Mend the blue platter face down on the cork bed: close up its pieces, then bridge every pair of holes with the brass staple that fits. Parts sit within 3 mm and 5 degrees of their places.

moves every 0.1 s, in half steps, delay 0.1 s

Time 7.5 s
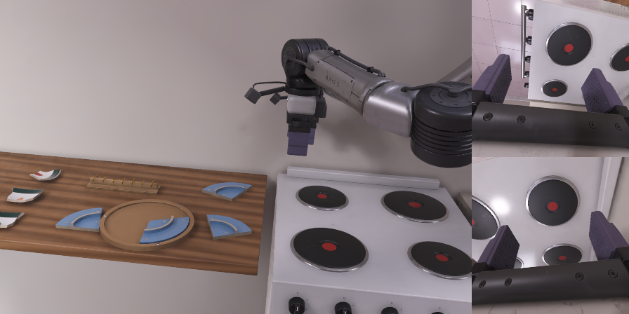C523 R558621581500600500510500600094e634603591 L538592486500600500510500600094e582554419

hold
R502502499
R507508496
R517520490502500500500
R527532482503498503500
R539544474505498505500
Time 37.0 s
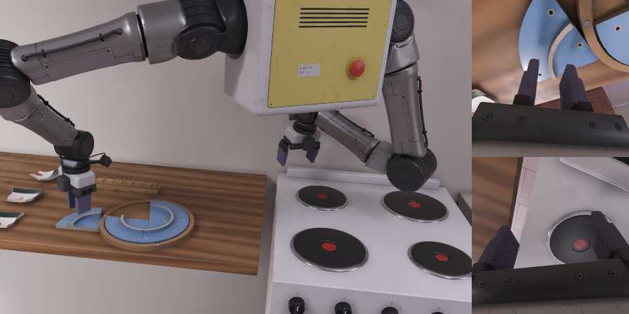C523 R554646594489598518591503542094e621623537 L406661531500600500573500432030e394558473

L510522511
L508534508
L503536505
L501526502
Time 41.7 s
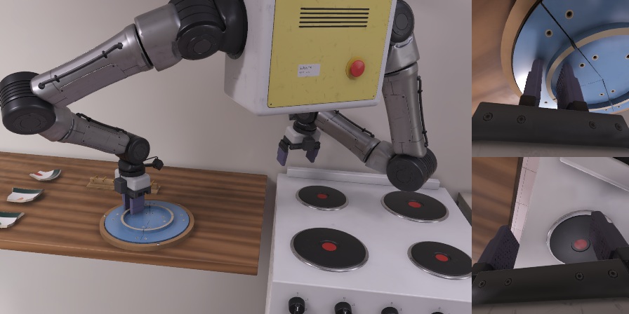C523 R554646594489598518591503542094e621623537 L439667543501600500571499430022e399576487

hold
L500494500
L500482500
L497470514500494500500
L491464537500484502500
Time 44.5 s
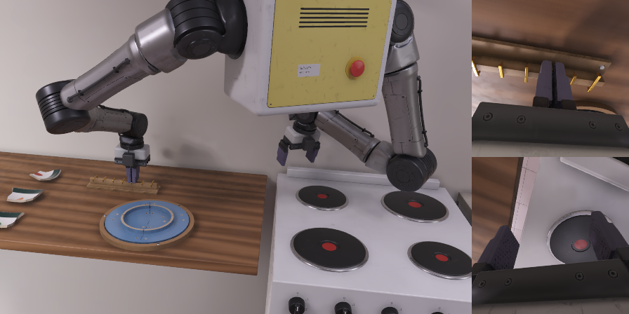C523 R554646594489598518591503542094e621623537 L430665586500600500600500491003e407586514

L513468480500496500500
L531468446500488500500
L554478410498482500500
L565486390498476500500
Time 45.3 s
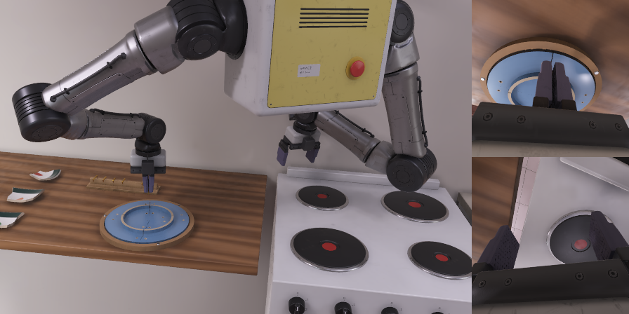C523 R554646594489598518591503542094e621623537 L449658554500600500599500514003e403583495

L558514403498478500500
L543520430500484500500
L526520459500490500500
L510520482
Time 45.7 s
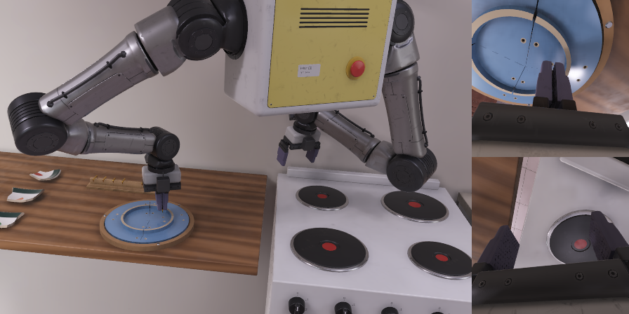C523 R554646594489598518591503542094e621623537 L460661536500600500596500528003e405586483

L503514497
hold
L500502500
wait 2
L500504502
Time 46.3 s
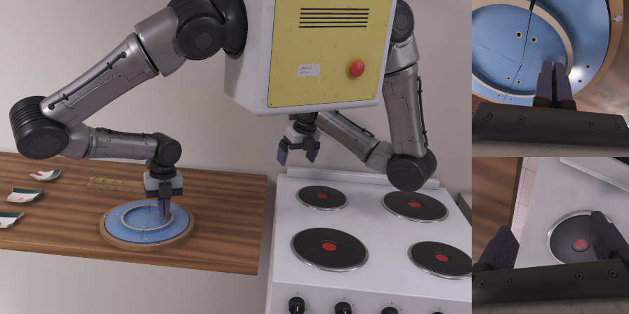C523 R554646594489598518591503542094e621623537 L461663535500600500596500529003e406587482

L498510501
L500514500
L500514498
L500512500
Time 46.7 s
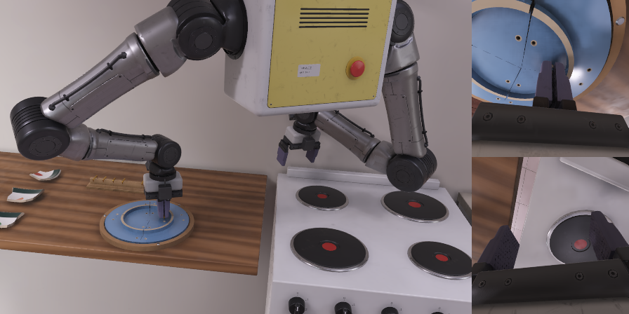C523 R554646594489598518591503542094e621623537 L460665535500600500596500529003e406588482

L500510500
L500506500
hold
hold
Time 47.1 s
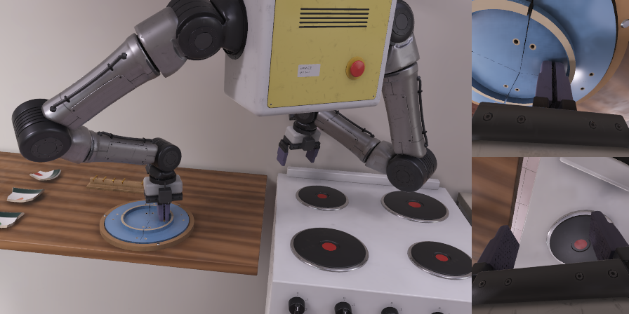C523 R554646594489598518591503542094e621623537 L460667535500600500596500529003e407589482

L500500500500502500510
L500500500500502500506
L500500500500500500500
hold
L500498500
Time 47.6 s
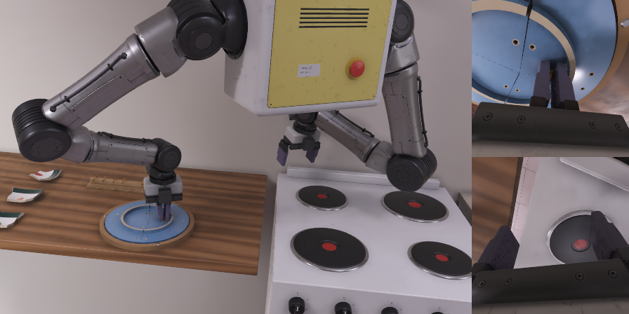C523 R554646594489598518591503542094e621623537 L460667535500600500596500528007e407589482

L500486500
L499474506
L490464533500508500500
L479462563500516500512e488486542
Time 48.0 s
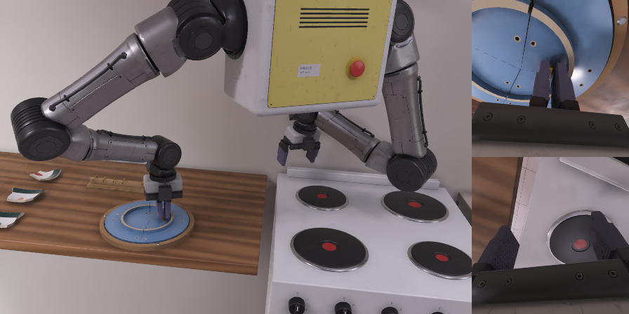C523 R554646594489598518591503542094e621623537 L460664535500600500596500528008e406588482

L470470596500522500500e491490564
L463482615500526500500e499498576
L463494623500528500500e505504583
L463500623500528500500
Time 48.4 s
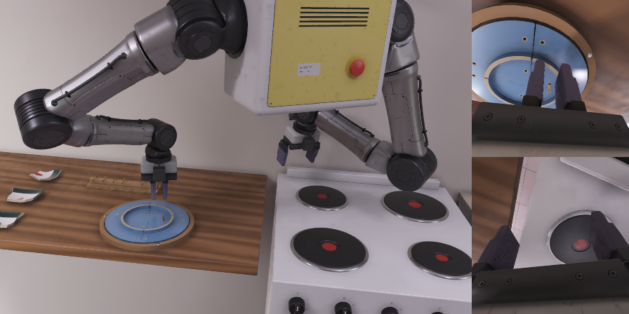C523 R554646594489598518591503542094e621622537 L455658553500600500599500514020e405586494

L465508617500526500500
L468514603500522500500
L477522573502516500500
L486528544502510500500
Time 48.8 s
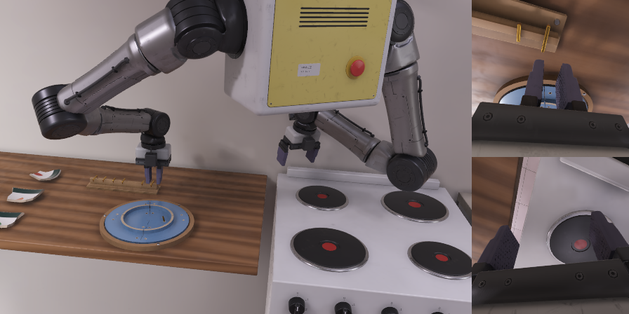C523 R554646594489598518591503542094e621622537 L447660577500600499600500495020e408587510

L494526517
L499518506500502500500
hold
hold
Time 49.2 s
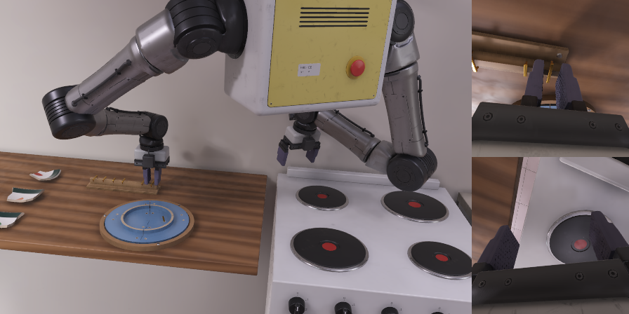C523 R554646594489598518591503542094e621622537 L445665583500600500600500490020e410589515

L500502498
hold
L500502500500500500480
hold
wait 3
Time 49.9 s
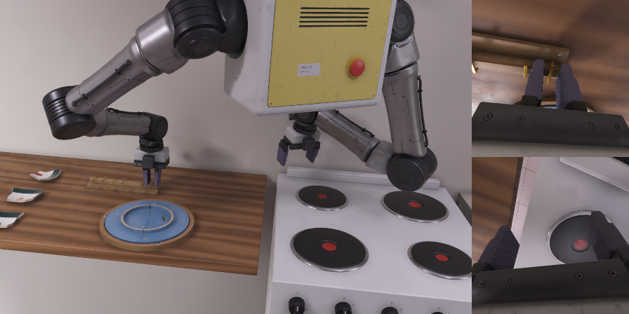C523 R554646594489598518591503542094e621622537 L445665583500600500600500490019e410589515

hold
L502500499
L502488499
L504474493500498500500
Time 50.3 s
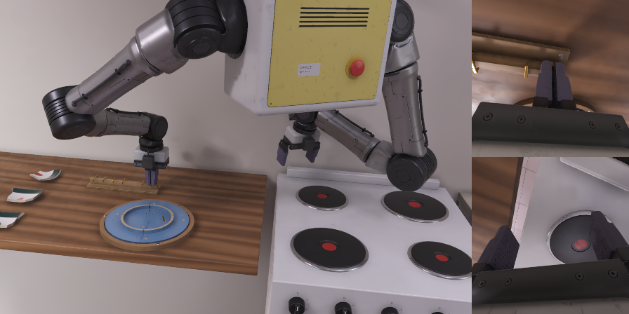C523 R554646594489598518591503542094e621622537 L445665583500600500600500490003e410589515

L517466469500492500500
L537470437500486500500
L556482408500478500500e487500448
L566490394500474500500
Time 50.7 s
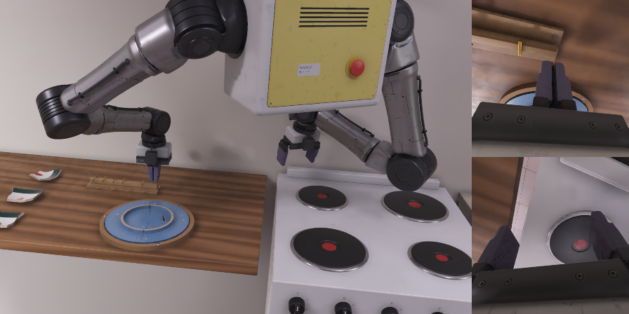C523 R554646594489598518591503542094e621622537 L449659576500600500600500496003e408588510

L567496388498474500500
L567500388498474500500
L566508394500474500500
L559512405500476500500
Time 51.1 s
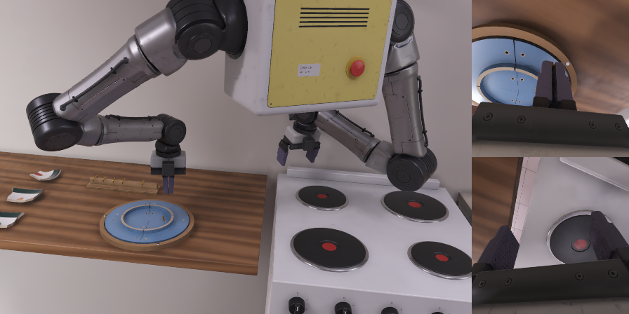C523 R554646594489598518591503542094e621622537 L463657554500600500599500514003e408590497

L544518426500482500500
L529520453500488500500
L515520479e506508493
L506518493
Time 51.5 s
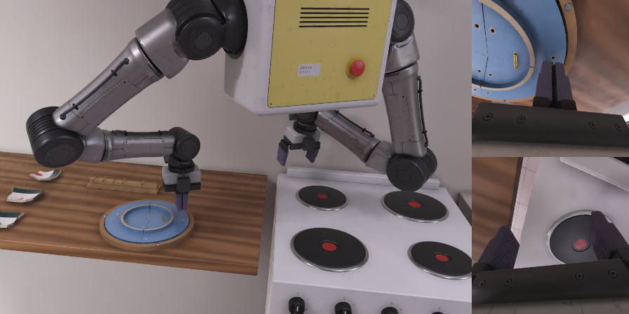C523 R554646594489598518591503542094e621622537 L472661538500600500596500528003e411595488

hold
hold
hold
hold
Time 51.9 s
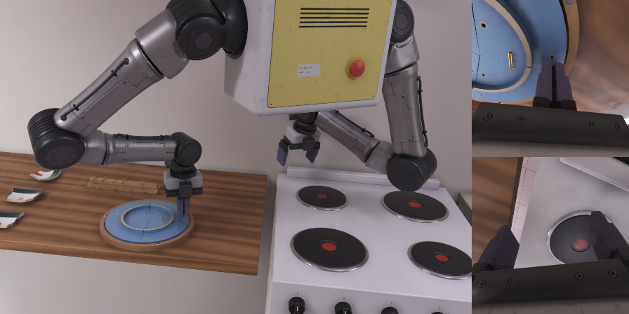C523 R554646594489598518591503542094e621623537 L473663537500600500596500528003e411595488

L498506501
L500512500
L500514500
L500512500
L500510500
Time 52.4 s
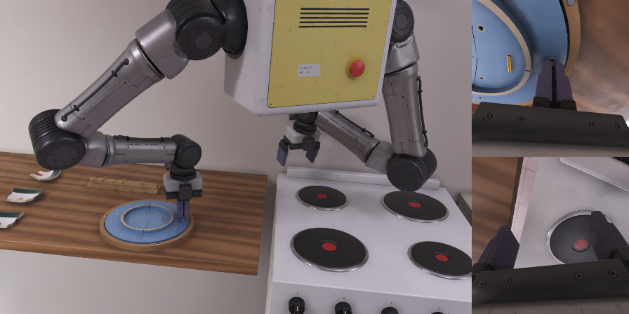C523 R554646594489598518591503542094e621623537 L473665537500600500596500528003e412596488

L500510500
hold
L500502500
hold
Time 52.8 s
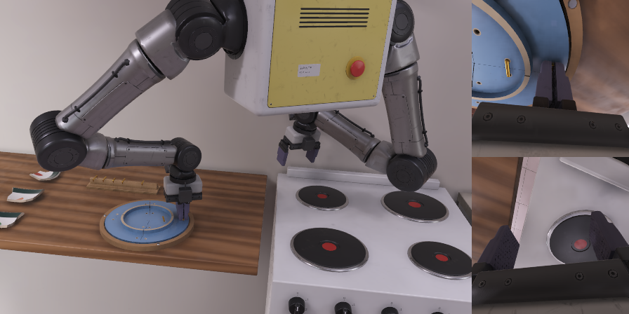C523 R554646594489598518591503542094e621623537 L473667537500600500596500528003e412596488

hold
L500500500500500500510
L500500500500500500507
hold
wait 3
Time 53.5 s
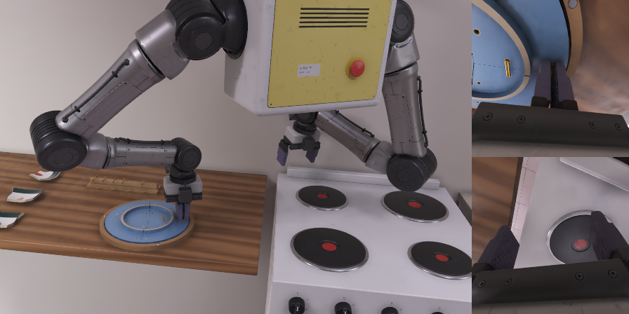C523 R554646594489598518591503542094e621623537 L473667537500600500596500528009e412596488

L500494500
L500482500
L491470512500502500500
L473464535500508500500
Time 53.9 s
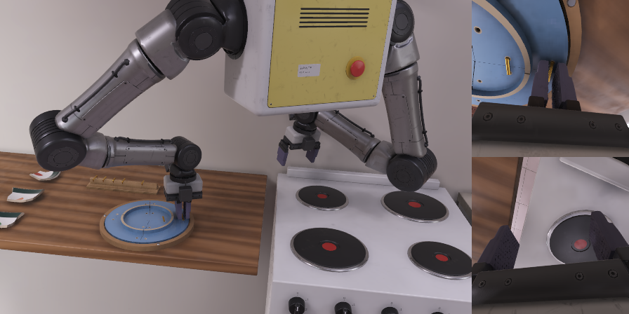C523 R554646594489598518591503542094e621623537 L473665537500600500596500528010e412596488

L453466563500514500510
L438476582500520500500
L431486595500522500500
L428494598500522500500
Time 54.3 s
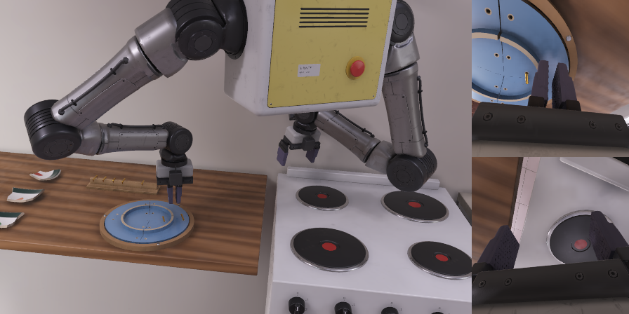C523 R554646594489598518591503542094e621623537 L465659548500600500598500519013e408591493

L428498598500522500500e489476557
L426502598500524500500
L429506594500522500500
L436512588500520500500
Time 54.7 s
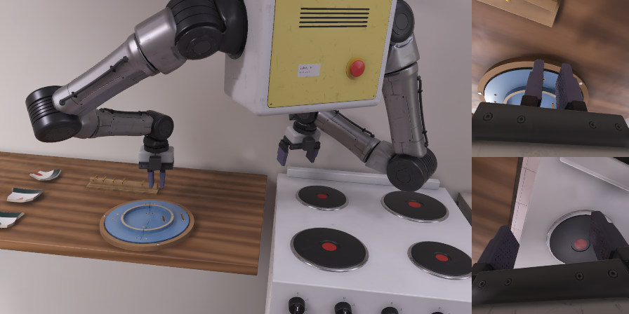C523 R554646594489598518591503542094e621622537 L449658569500600500600500503020e406586505

L452520567500516500500
L467526544502510500500
L483526519502506500500
L495520505
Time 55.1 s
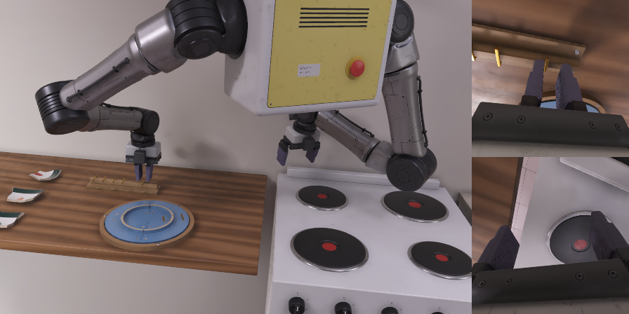C523 R554646594489598518591503542094e621622537 L439662583500600500600500491020e408586514

L500512500
hold
hold
L500502500500500500480
hold
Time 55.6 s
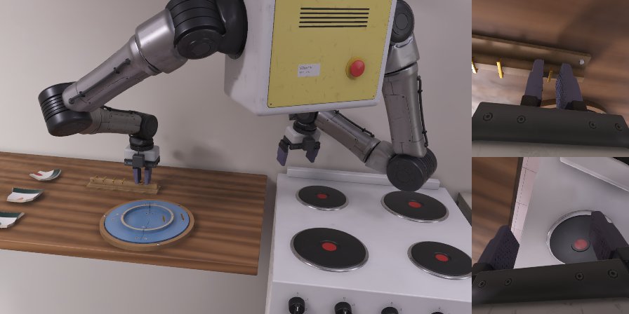C523 R554646594489598518591503542094e621622537 L438665584500600500599500490020e408587514

hold
hold
hold
L504502499
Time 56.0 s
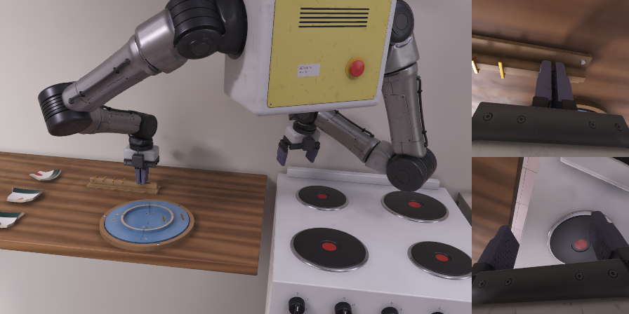C523 R554646594489598518591503542094e621622537 L438665584500600500599500490003e408587514

L502500499
L502488499
L501476496500502500500
L503470478500516500500
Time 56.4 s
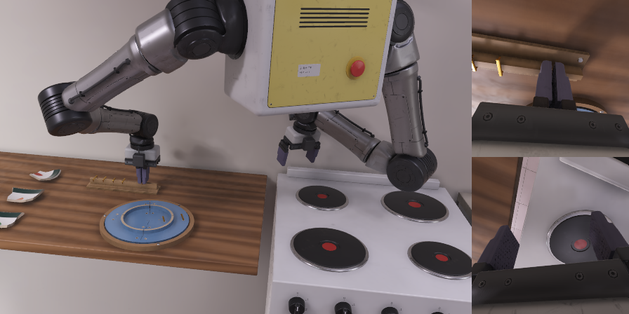C523 R554646594489598518591503542094e621623537 L438663584500600500599500490003e408587514

L509474453500534500500
L516482424500552500500
L522486406498566500500
L525492393498576500500e470464442
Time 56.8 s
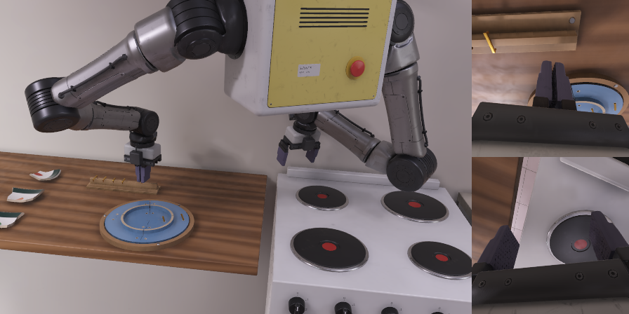C523 R554646594489598518591503542094e621623537 L441658573500600501593500462003e404583508

L526496387500580500500e475464441
L525498385500580500500e479466440
L524502387498580500500
L526504389498580500500
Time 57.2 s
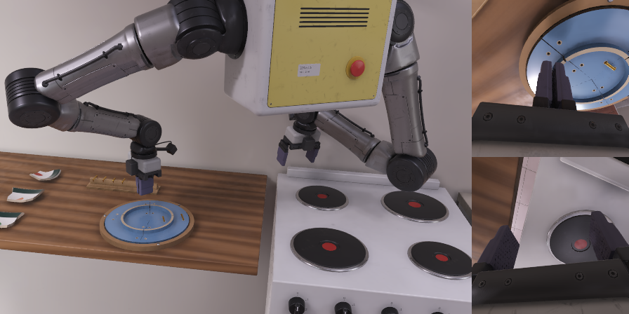C523 R554646594489598518591503542094e621622537 L446657549500600500557500418003e399576495

L525506393500576500500
L522510406500566500500
L518512424500554500500
L512514447500538500500
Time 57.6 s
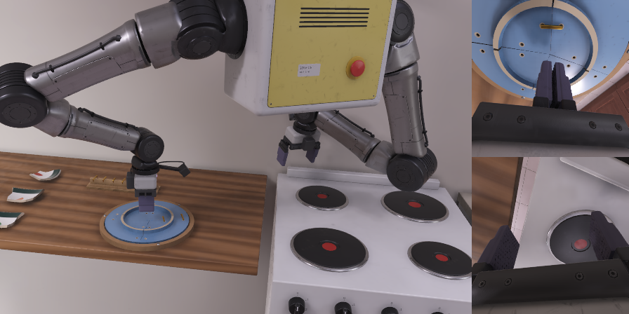C523 R554646594489598518591503542094e621622537 L451659528500600500509500400003e397571484

L508518467500524500500
L504518484
L501516496498504500500
hold
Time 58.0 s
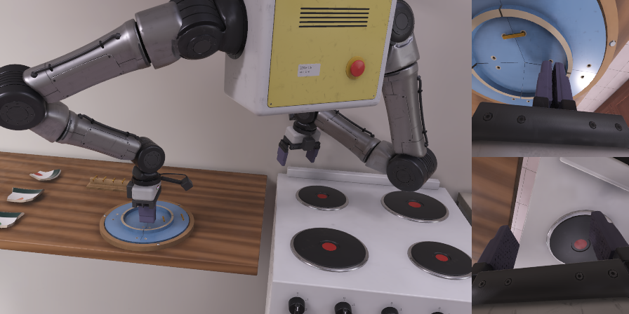C523 R554646594489598518591503542094e621622537 L452662522500600500494500400003e397571481

L500502502500500500500
hold
hold
L500506500
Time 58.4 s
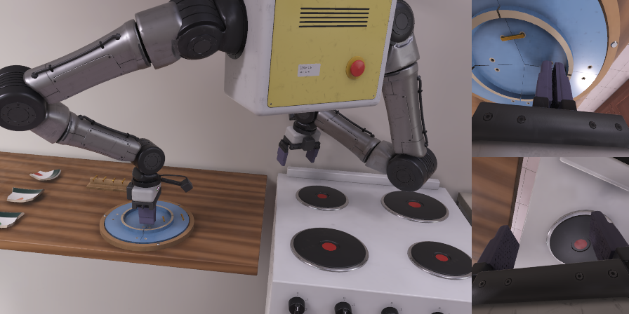C523 R554646594489598518591503542094e621622537 L452663522500600500494500400003e397572481

L500510500
L500514500
L500512500
L500512500
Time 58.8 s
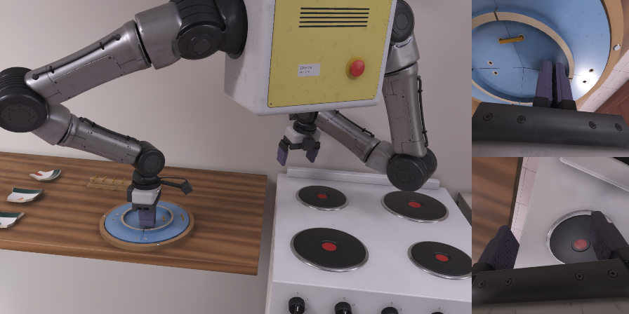C523 R554646594489598518591503542094e621622537 L452665522500600500494500400003e398573482

L500510500
hold
L500502500
hold
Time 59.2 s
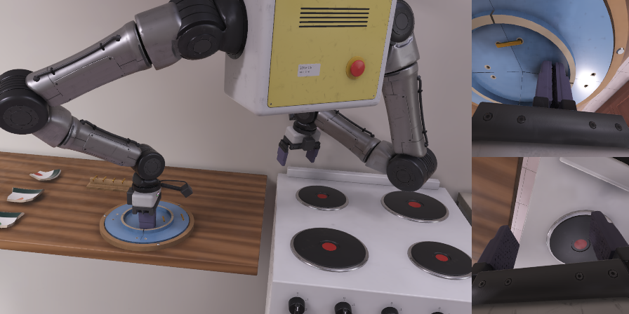C523 R554646594489598518591503542094e621622537 L452667522500600500494500400003e398574482

hold
L500500500500498500510
L500500500500498500506
L500500500500500500500
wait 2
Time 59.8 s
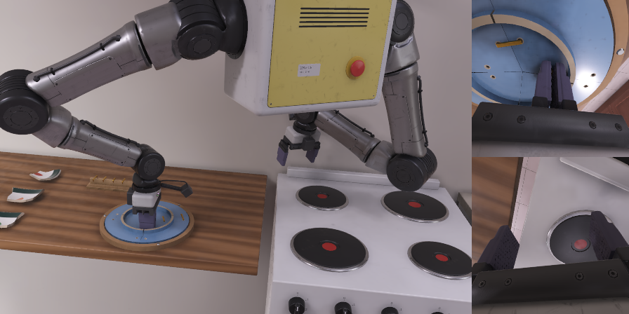C523 R554646594489598518591503542094e621622537 L452667522500600500494500400008e398574482

hold
L500492500
L500478500
L488468516500490500500
L472466541500472500500
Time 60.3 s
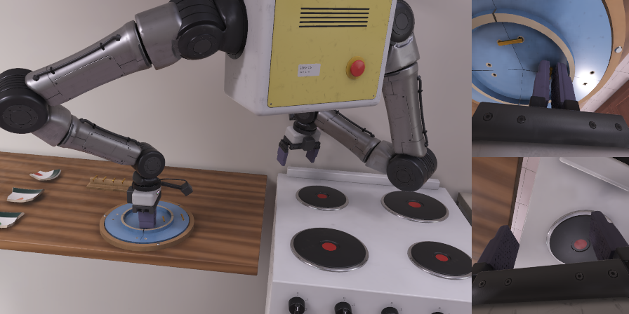C523 R554646594489598518591503542094e621622537 L452665522500600500494500400008e398573482

L453472571500452500512
L437480592500438500500e491486529
L426488606500428500500e495494540
L422492613500424500500e498502545
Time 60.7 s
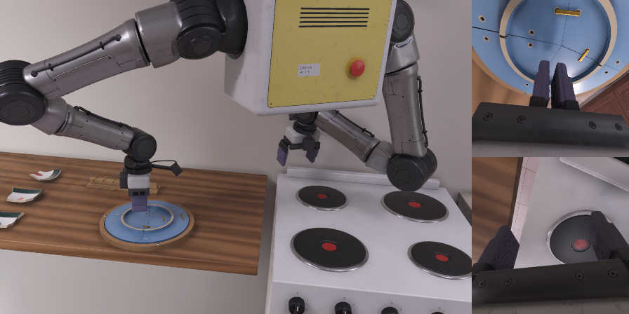C523 R554646594489598518591503542094e621622537 L443659535500600500524500403008e396569484

L422496613500422500500e503510550
L422498613500422500500
L422502613500422502500
L424504614501424502500
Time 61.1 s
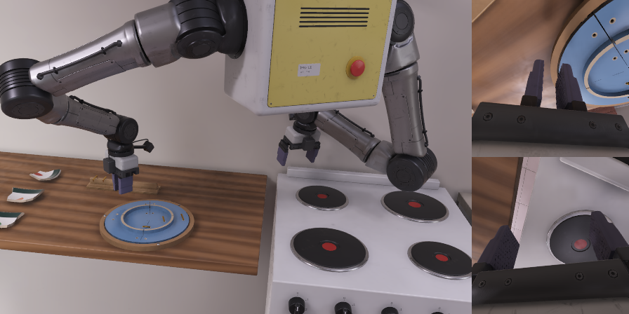C523 R554646594489598518591503542094e621622537 L427658558501600499572499431020e396571495

L430508605502428500500
L438512590502438500500
L451520569500452502500
L469526544500470502500
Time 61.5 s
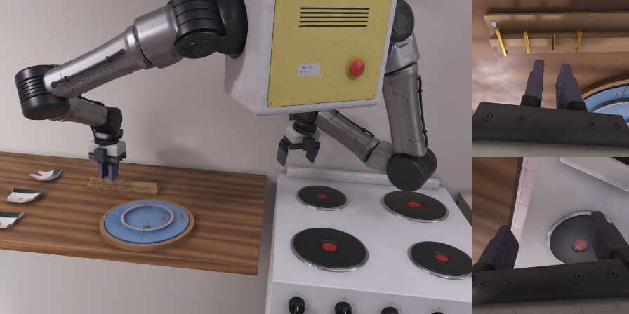C523 R554646594489598518591503542094e621622537 L412660580501600500597499476020e400576508

L485526521500486502500
L494520507
L498512501502498500500
hold
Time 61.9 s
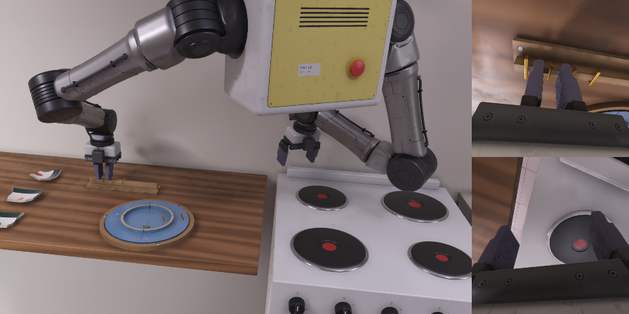C523 R554646594489598518591503542094e621622537 L408664586500600500600500490020e404580514

L500502498500500500500
hold
hold
L500502498500500500480
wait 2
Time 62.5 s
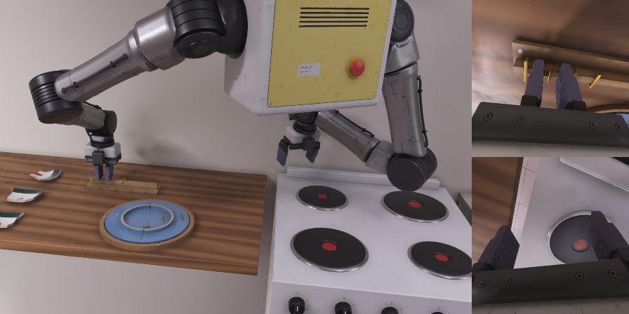C523 R554646594489598518591503542094e621622537 L408665586500600500600500491020e404580514

hold
hold
hold
L502494500
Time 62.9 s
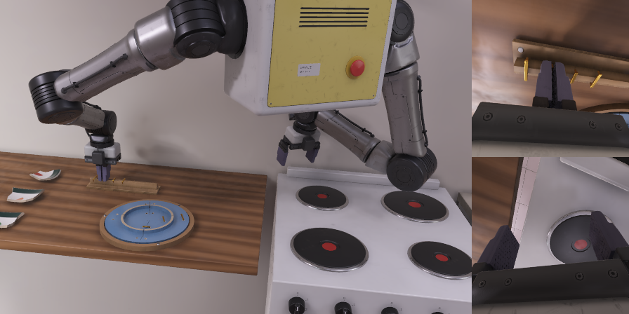C523 R554646594489598518591503542094e621622537 L408665586500600500600500491003e404580514

L502482500
L510472492500510500500e486478491
L528470478500528500500
L551476458500548500500
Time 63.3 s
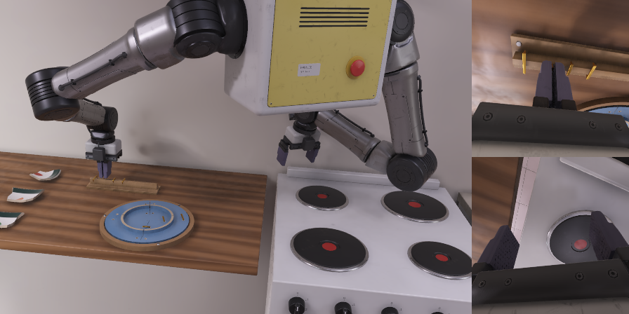C523 R554646594489598518591503542094e621622537 L410661585500600500599500486003e403578513

L570484444500566500500
L581490435500576500500
L586494432498582500500
L588500430498582500500
